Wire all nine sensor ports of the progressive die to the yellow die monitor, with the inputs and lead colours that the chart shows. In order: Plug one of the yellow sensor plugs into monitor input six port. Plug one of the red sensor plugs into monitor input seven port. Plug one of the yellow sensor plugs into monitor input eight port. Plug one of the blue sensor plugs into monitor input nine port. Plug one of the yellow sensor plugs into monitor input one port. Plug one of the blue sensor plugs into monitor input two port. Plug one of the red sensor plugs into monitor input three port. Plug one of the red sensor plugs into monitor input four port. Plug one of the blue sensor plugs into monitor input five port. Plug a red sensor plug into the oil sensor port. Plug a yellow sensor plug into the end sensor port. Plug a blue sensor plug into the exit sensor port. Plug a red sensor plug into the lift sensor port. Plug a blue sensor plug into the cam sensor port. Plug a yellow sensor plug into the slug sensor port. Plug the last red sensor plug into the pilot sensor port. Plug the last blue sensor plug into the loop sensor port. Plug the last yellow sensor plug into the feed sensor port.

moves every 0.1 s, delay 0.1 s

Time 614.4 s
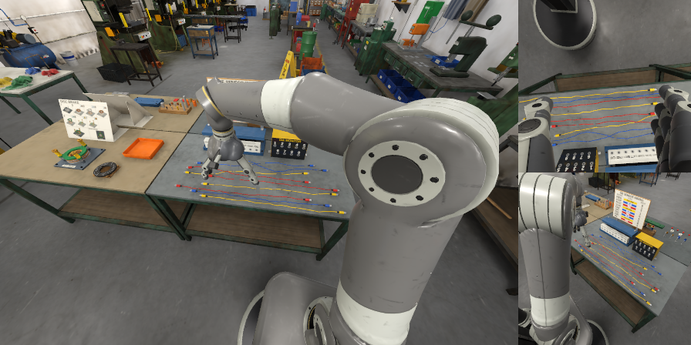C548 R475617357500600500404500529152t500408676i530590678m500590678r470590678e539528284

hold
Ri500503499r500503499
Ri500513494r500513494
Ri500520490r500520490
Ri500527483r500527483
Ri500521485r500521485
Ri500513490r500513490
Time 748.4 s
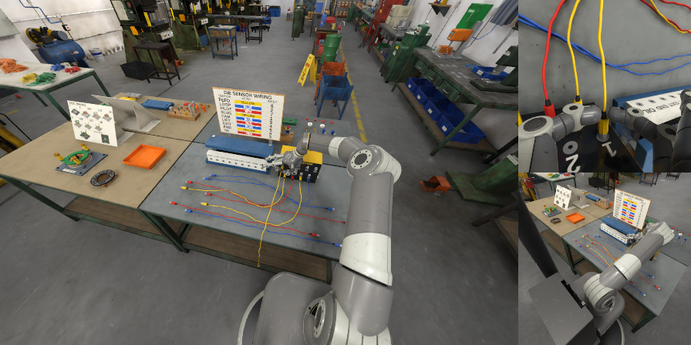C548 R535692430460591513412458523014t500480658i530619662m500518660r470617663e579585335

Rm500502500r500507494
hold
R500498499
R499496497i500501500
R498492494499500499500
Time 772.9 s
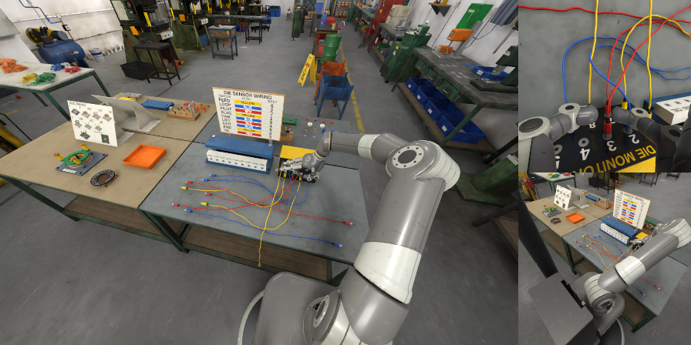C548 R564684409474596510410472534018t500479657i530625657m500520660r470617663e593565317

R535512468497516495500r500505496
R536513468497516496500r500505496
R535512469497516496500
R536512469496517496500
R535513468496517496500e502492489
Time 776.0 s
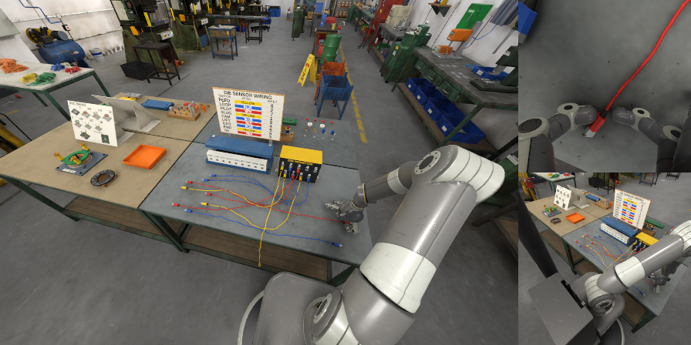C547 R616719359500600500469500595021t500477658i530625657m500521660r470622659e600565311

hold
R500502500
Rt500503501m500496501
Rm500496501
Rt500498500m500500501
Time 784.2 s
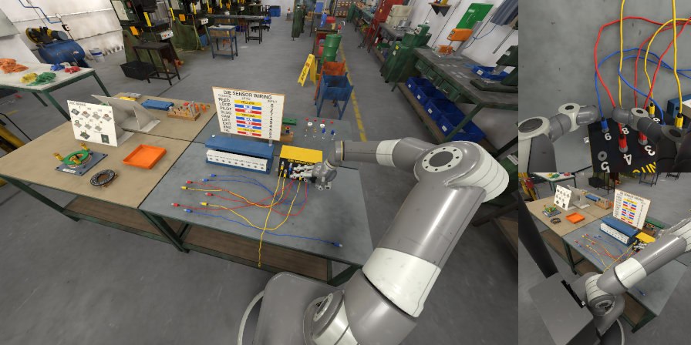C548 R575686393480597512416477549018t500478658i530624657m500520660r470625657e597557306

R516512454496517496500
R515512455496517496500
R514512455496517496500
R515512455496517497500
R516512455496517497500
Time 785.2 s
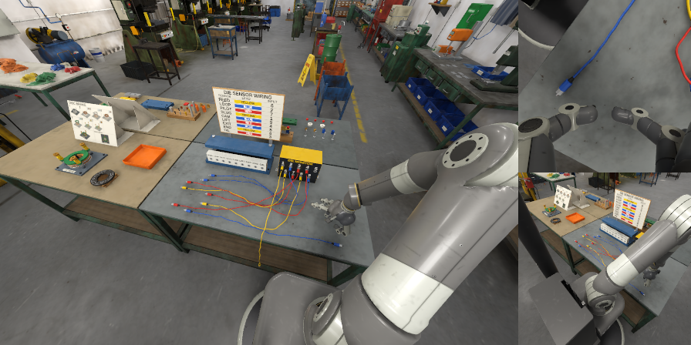C547 R593700343499600505463495593018t500478658i530624657m500520660r470625657e587543295

R510508472497510499500
R506505481497507499500
R503502490498504499500
R501501496
hold
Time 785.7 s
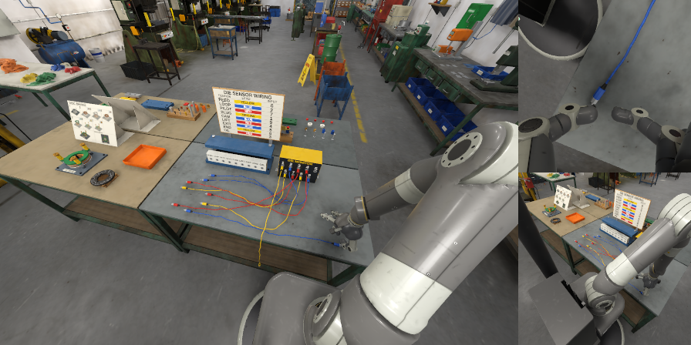C548 R597703331500600500477500597018t500478658i530624657m500520660r470625657e586542295

hold
hold
R498506500t500498500m500502500
R495514499500501501500
R492523499
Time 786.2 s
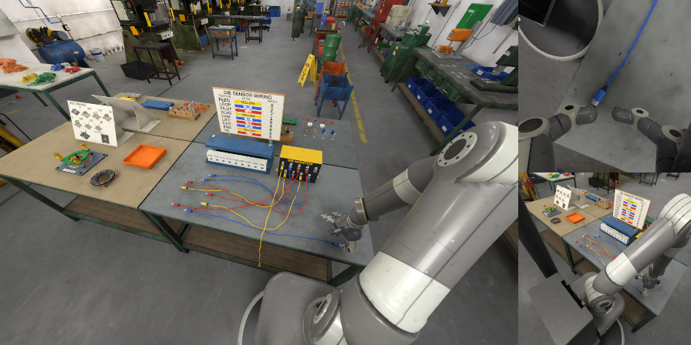C547 R596706331500600500478500597020t500477657i530624657m500521660r470625657e587544298

R490528498499501500500
R492527498
R495522499
R498515499
R500509500
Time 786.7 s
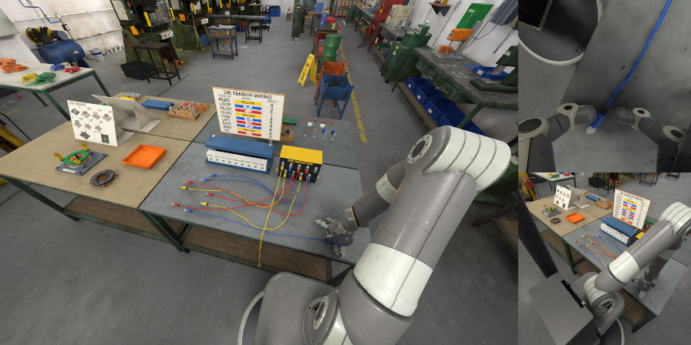C548 R592719330500600499479501598022t500477658i530624657m500521660r470625657e587553310

R500504501
hold
hold
Rt500505501m500496501
hold
Rm500496501
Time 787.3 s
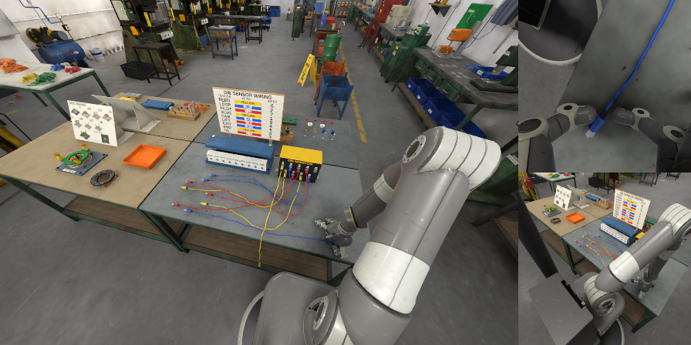C547 R592719331500600499479501598017t500478657i530624657m500519659r470625657e587554310

Rt500503501m500496501
Rt500503501m500496501
Rm500496500
Rt500504500m500495500
Rt500501500m500501500
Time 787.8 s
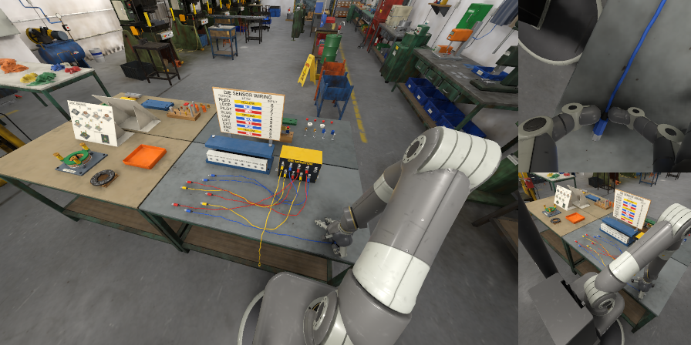C547 R592719331500600499479501598008t500483658i530624657m500514660r470625657e586554310

Rt500501499i500498502m500496498r500499501
Rt500504497i500495505m500492495r500495504
Rt500506496i500493506m500488493r500491507
Rt500507497i500492506m500488494
R500499498i500492506r500492506
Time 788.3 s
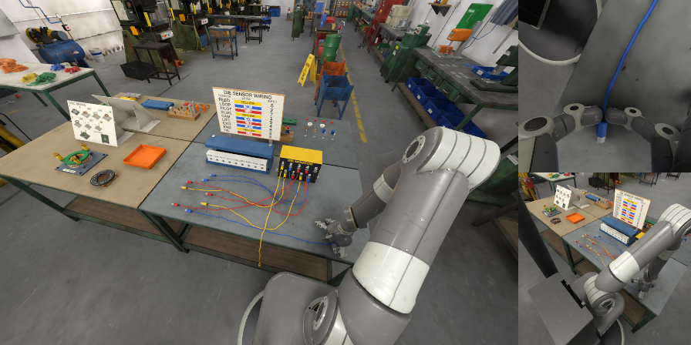C548 R592720331500600500478500598001t500485656i530621660m500510657r470621660e587554310

R500497498t500507497i500492506r500492506
R500492500499500500500t500507497i500492506m500489495r500492506
R500485503500499500500t500507497i500492506m500489495r500492505
R499479509501496500500t500505498i500492505m500493497r500492505
R497476517502492501500t500503499i500492505m500496498r500492505
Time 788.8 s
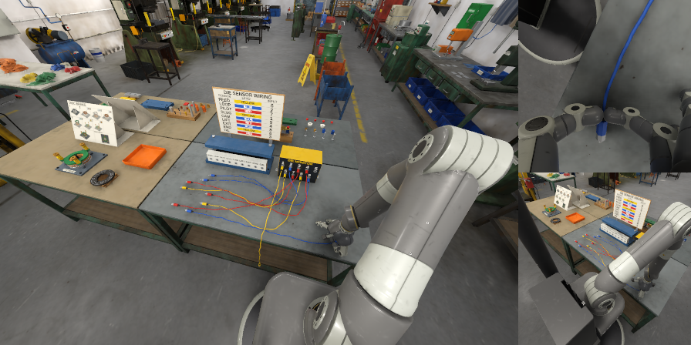C548 R592715332500600501477499597000t500486657i530611668m500508658r470610668e586549305

R495477526504489501500t500503499i500492505m500497499r500492505
R494481534505486502500
R493484539506484503500i500499500m500496498r500499500
R494486541506483503500t500503499i500502499m500495498r500502499
R494487541507483503500t500504498i500503498m500494497r500503498
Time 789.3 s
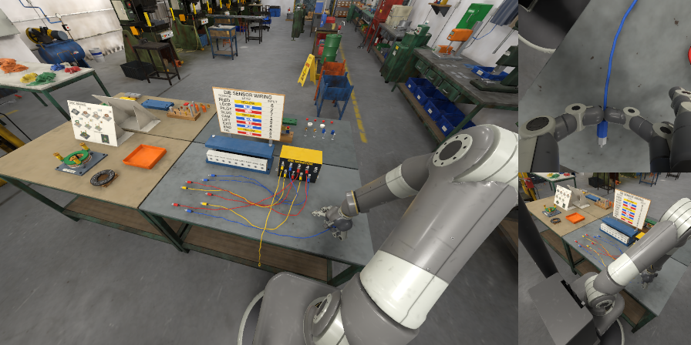C548 R589703349496599509454490588000t500487657i530602673m500509659r470602672e591547298

R493488541507483504500m500493496
R494487542506483505500t500505498m500492496
R494487542506483505500
R494488542506483505500t500506497i500499500m500491495r500499501
R493488541505483505500t500507497i500498501m500490494r500498501
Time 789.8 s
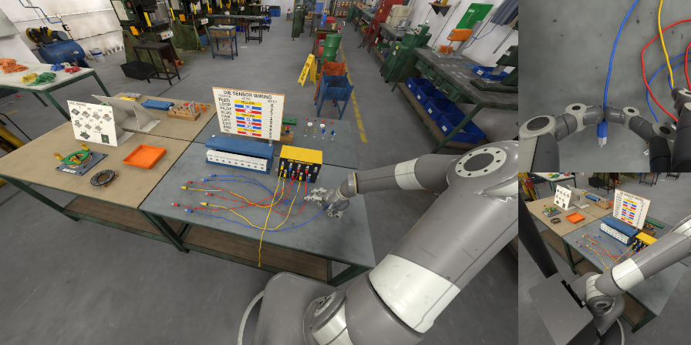C548 R585696372484597517429477566000t500487657i530605671m500508660r470605671e603556297

R493487542505484506500t500507496i500497502m500489493r500497502
R494487542505484506500t500508496i500496502m500488493r500496502
R494488541505483506500i500496502m500487493r500496502
R494490541504484506500i500496502m500486492r500496502
R495494539503486506500t500509495i500496502r500496502
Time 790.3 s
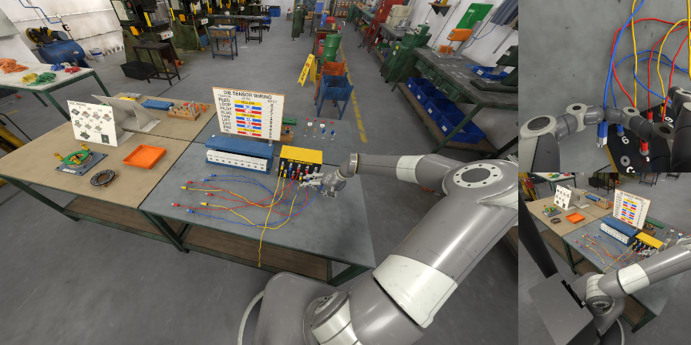C547 R582689395468593517415464538000t500488658i530600674m500508660r470600673e612572303

R497500534502489505500
R499507527502492503500i500497501r500497502
R500512520
R501512513501499501500t500508496i500498501m500487493r500498501
R501509508t500507496m500489493r500498501
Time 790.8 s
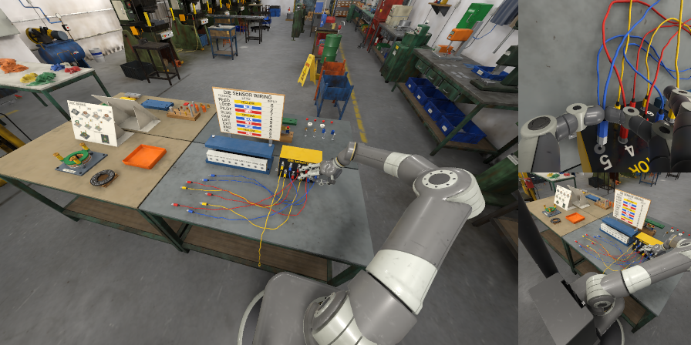C548 R581692411460591513412458523000t500488658i530595676m500508660r470596676e612586313

R501506504t500504498i500498501m500493496r500498501
Ri500499500r500499500
hold
Rt500505497
hold
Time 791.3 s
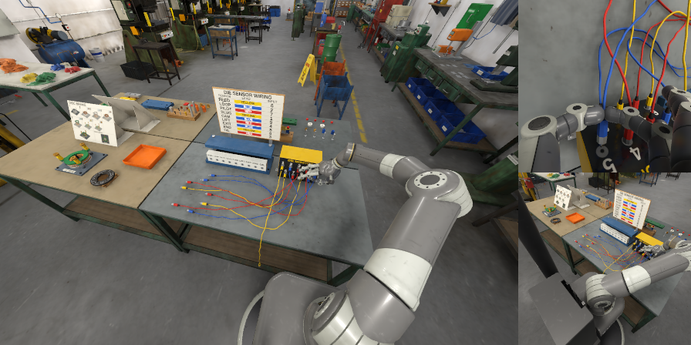C548 R581694412459590514413457523000t500488658i530593676m500508661r470594677e612587314

R501500502500498499500
R502501506499496499500
R502502508499496500500
R501501507499498500500
R501500506
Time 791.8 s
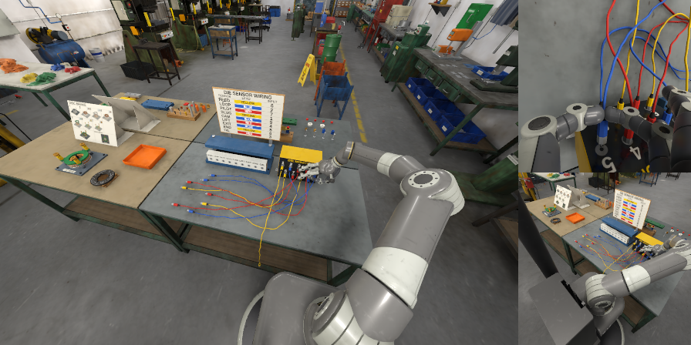C548 R582694414459591511411458519000t500488658i530594676m500509661r470594676e610590317

R501500506
R502499505
R504494504i500501500m500492495
R504491504t500506496m500490494r500501500
R505491506t500507496m500489493
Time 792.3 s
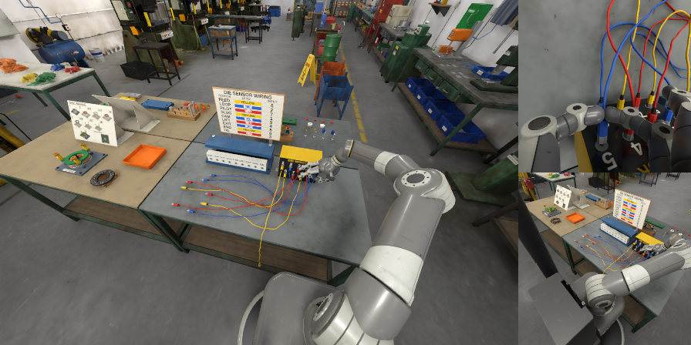C547 R582693417459591510411458520000t500487658i530594676m500509661r470594676e609591319

R505494508t500508495m500488492
R505496511t500509494m500486491
R504497511t500510494m500485491
hold
R503498505
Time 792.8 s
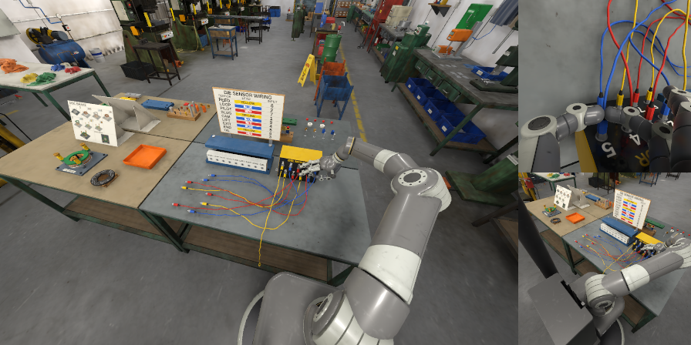C547 R583692419459591510411458520000t500487659i530595676m500509661r470595676e608592321

R502498502m500484490
R501498500
R500498498
R500498497
hold
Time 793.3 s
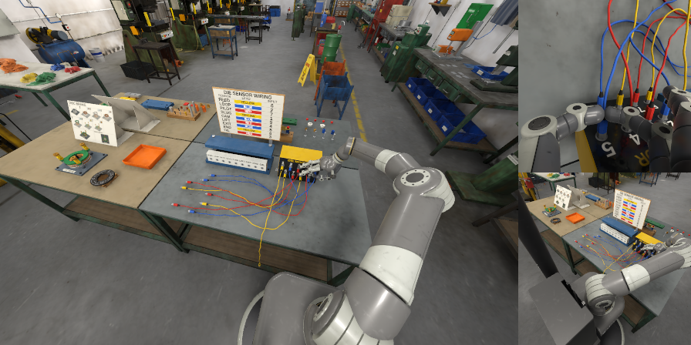C548 R583692418460591511411458520000t500487659i530595676m500509661r470595676e608591319

R500499498
hold
hold
Rt500509494i500503499m500487491r500502499
Rt500502496i500514493m500496495r500514492
Rt500494498i500517491m500506498r500524485
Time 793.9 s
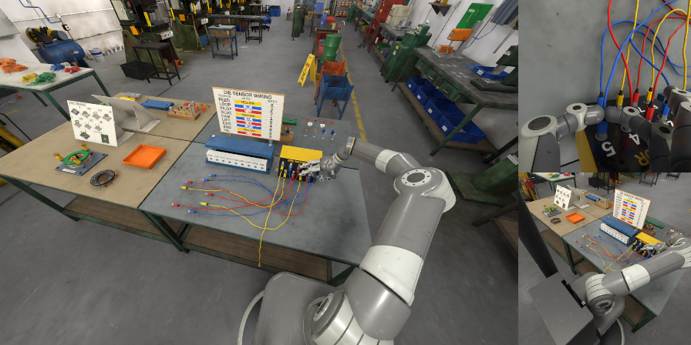C548 R583691417460591511411458520000t500487659i530600674m500509661r470599674e608591319

Rt500491499i500520487m500510499r500521486
Rt500491501i500515489m500511501r500515490
Rt500495501i500512490m500506501r500509493
hold
hold
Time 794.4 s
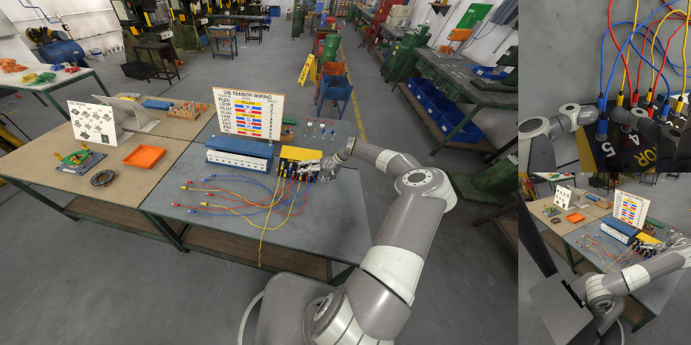C548 R583691417460591511411458520018t500479658i530623658m500519660r470623658e608590319

R500499499
R499497497
R498491493500500498500e503491495
R497485489499499496500
R494480483498497494500
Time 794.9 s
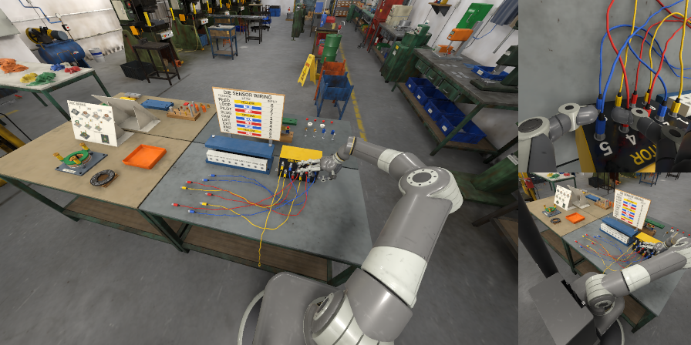C548 R582688414462592510410461519018t500478658i530624657m500519660r470624657e609586316

R489479479497495492500
R484482475497492492500
R480488473498488493500
R479493472498485494500
R477496472499483495500
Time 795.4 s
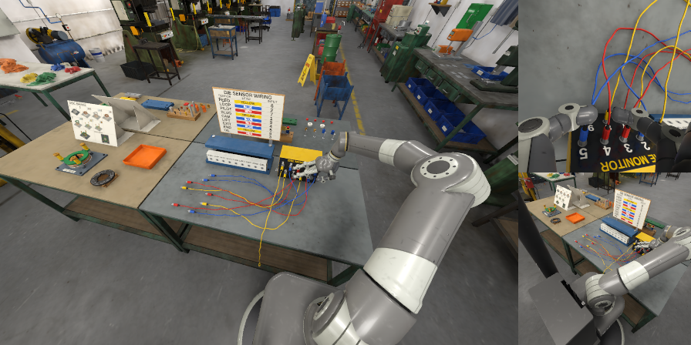C548 R574680401474597502403474503018t500478658i530624657m500519660r470624657e603570311

R475497472499482495500
R475498471500482495500
R475498471500482496500
R476498471500482496500
R476498472500482496500
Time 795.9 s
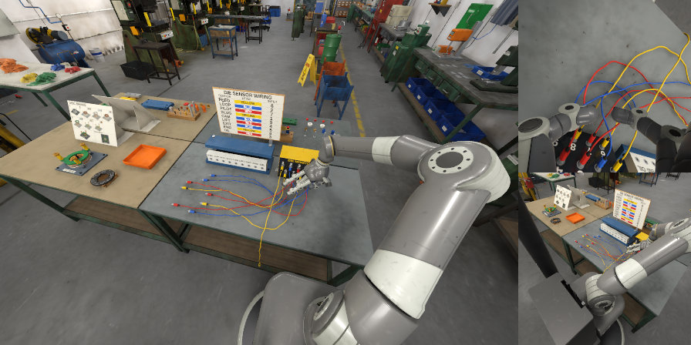C548 R561679385484599495406483470018t500478658i530624657m500519660r470624657e597559307

R475498472501482496500
R476498471501482497500e492486492
R476498471502482497500e492487491
R476498471502483497500e489486491
R475498471502482496500e487485492
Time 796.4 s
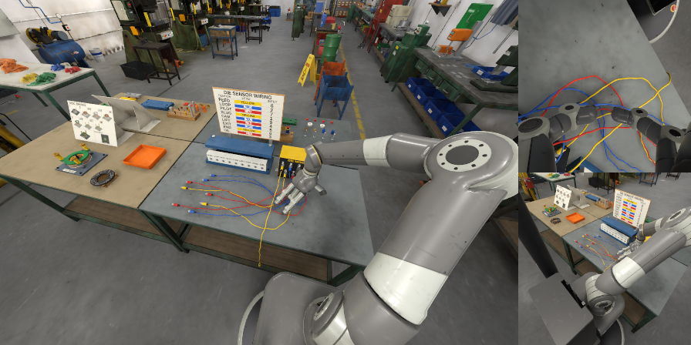C548 R547678369493600495421491439018t500478658i530624657m500519660r470624657e591551303

R476498471502482497500
R476498471502482497500
R478498472502484498500
R480498476502486498500
R485499482502489499500
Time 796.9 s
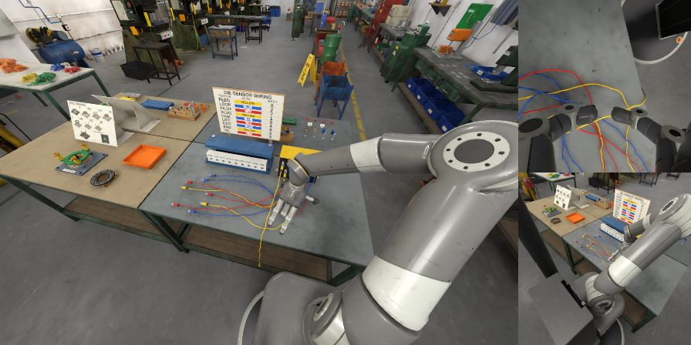C547 R535677354500600499444499417018t500478658i530624657m500519660r470624657e584543298

R491499488501492499500
R495499493501496500500
hold
hold
R500500501499500500500
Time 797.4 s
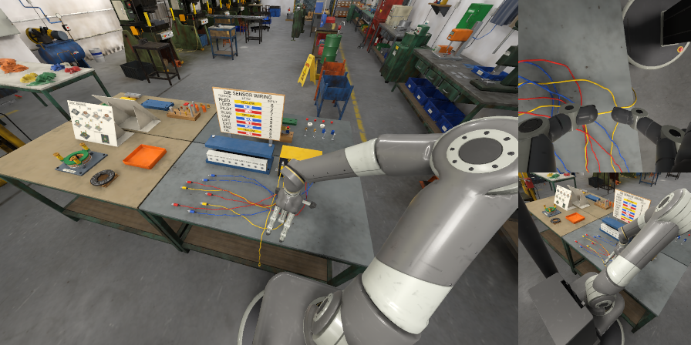C548 R532677350501600501451501413018t500478658i530624657m500519660r470624657e582541297

hold
hold
B500500502
B500500506
B500500512
